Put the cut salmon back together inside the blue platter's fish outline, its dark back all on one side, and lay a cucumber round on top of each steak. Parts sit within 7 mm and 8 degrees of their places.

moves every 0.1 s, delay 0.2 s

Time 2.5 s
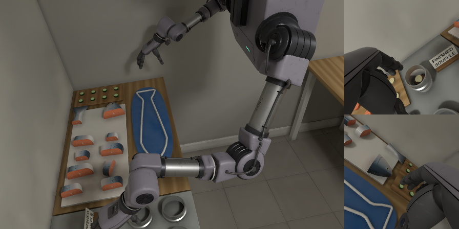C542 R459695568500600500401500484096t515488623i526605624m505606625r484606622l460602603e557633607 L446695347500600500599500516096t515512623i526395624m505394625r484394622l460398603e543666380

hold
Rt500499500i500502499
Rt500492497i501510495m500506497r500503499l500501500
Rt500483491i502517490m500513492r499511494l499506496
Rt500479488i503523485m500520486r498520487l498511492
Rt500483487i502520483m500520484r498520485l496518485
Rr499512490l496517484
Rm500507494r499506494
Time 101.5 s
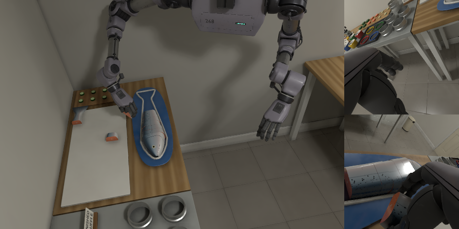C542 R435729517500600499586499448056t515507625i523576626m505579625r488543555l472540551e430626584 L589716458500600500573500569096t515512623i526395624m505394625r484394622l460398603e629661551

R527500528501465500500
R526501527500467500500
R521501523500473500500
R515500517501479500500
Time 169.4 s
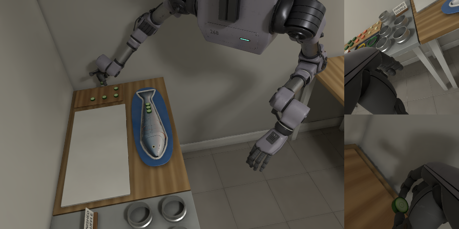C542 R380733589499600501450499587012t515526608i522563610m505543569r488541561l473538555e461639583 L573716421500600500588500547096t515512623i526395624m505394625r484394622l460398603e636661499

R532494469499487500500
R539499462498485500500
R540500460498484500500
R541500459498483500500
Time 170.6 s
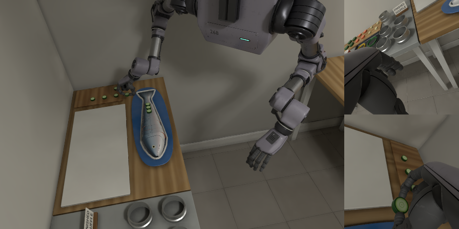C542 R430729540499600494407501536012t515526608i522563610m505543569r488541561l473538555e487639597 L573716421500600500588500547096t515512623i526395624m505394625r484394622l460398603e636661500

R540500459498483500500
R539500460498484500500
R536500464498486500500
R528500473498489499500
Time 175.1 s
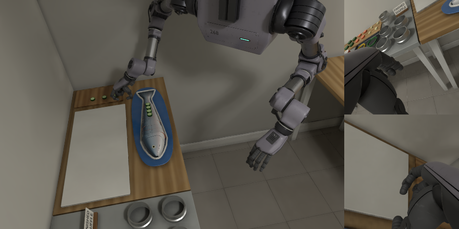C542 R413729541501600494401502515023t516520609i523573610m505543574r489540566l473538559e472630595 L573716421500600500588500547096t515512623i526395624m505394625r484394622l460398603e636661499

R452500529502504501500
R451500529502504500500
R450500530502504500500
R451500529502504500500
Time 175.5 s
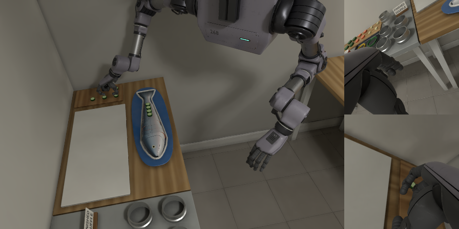C542 R392729554501600497402501520023t516520609i523573610m505543574r489540566l473538559e461626591 L573716421500600500588500547096t515512623i526395624m505394625r484394622l460398603e636661499

R452501529502504501500
R455501527502504501500
R465501521501504500500
R475501514
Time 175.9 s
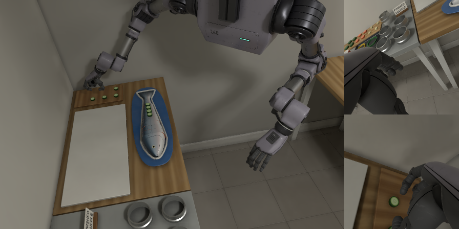C542 R371729566501600498403501526023t516520609i523573610m505543574r489540566l473538559e459634585 L573716421500600500588500547096t515512623i526395624m505394625r484394622l460398603e636661500

R488502507
hold
R500501500501500501500
hold
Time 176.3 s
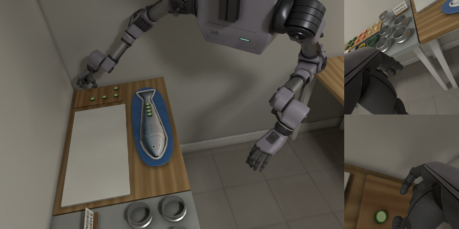C542 R364729570501600499404501528023t516520609i523573610m505543574r489540566l473538559e457639580 L573716421500600500588500547096t515512623i526395624m505394625r484394622l460398603e636661500

hold
R500505500
R500512500
R501524500501500500500
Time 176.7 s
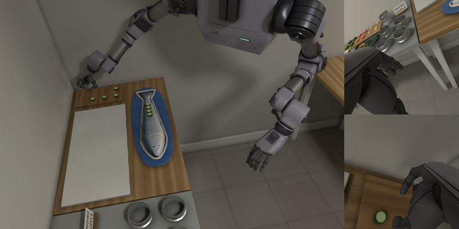C542 R364730570500600499404500528023t516520609i523573610m505543574r489540566l473538559e458640579 L573716421500600500588500547096t515512623i526395624m505394625r484394622l460398603e636661500

R500533500
R500540499
R500538499t500502500i500498500
R500529500t500505500i500494500
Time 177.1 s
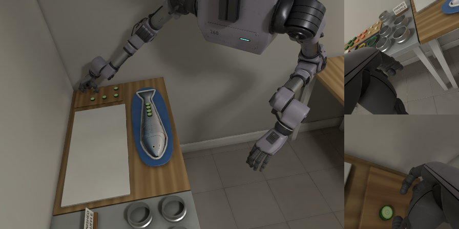C542 R364742570501600500404501528023t516520609i523573610m505543574r489540566l473538559e459653567 L573716421500600500588500547096t515512623i526395624m505394625r484394622l460398603e636661500

R500518500
R500509500i500494500
Ri500494500
Rt500501500i500495500
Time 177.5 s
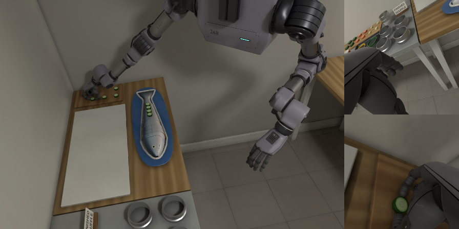C542 R364751570500600500404500528016t516524609i523567610m505543574r489540566l473538559e456659554 L573716421500600500588500547096t515512623i526395624m505394625r484394622l460398603e636661500

Rt500499500i500499500
Rt500500499i500498499m500500499r500500499l500500499
Rm500500497r500500497l500500498
R501500500t500503499i500497499l500500497
R500495501m500500497r500500497
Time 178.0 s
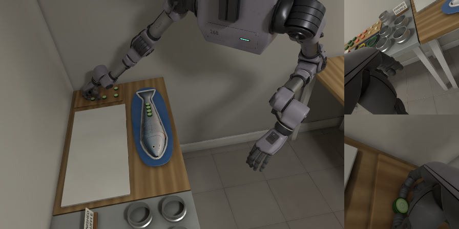C542 R364751570500600500404500528014t516524608i522563609m505543572r489540564l473538558e456659553 L573716421500600500588500547096t515512623i526395624m505394625r484394622l460398603e636661500

R500488501
R499475501m500500498r500501498l500501499
R500465501
R501460500
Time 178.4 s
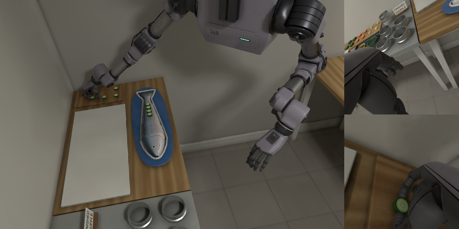C542 R364746570500600500404500528012t516526608i522563609m505543569r489541562l473538556e458656562 L573716421500600500588500547096t515512623i526395624m505394625r484394622l460398603e636661499

R504461497500499500500
R513471490499497500500
R524484483499496500500
R536494475498494500500
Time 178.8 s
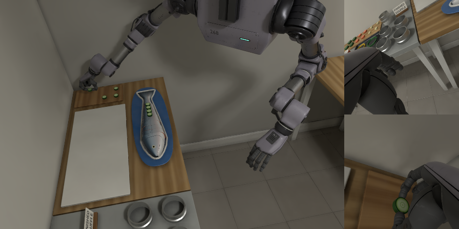C542 R366731568499600501403499526012t516526608i522563610m505543569r488541561l473538556e459641580 L573716421500600500588500547096t515512623i526395624m505394625r484394622l460398603e636661499

R544498470498493500500
R548500468498492499500
R548500467498492499500
R548500467497492500500
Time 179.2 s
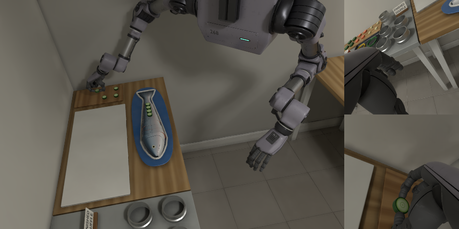C542 R384729557499600499401499517012t516526608i522563610m505543569r488541561l473538556e461629589 L573716421500600500588500547096t515512623i526395624m505394625r484394622l460398603e636661499

R548500467498492500500
R549500467498491499500
R547500467498491499500
R546500468498492500500
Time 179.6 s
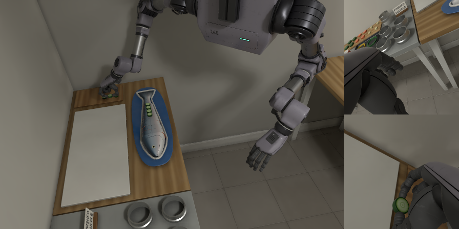C542 R407729541500600496400500504012t516526608i522563610m505543569r488541561l473538556e467628594 L573716421500600500588500547096t515512623i526395624m505394625r484394622l460398603e636661500

R548500466498492500500
R548500467498492499500
R547500467498492499500
R547500467498492500500
